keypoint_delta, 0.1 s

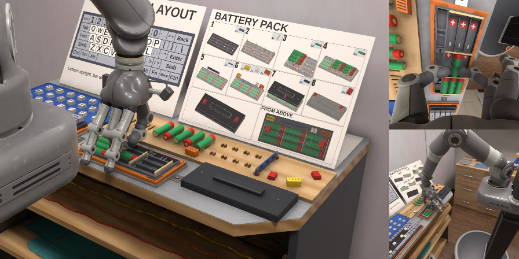R -137 551 1053, -4 100 -8, -47 -10 -88, 15, tips 0 -21 158, 30 107 170, 0 18 161, -30 106 171. Base. Camera 589, 1 43 90, 100 -2 0

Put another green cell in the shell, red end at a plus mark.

R514494538495500495519498488t500500500i500515489m500500500r500515489 B500500500
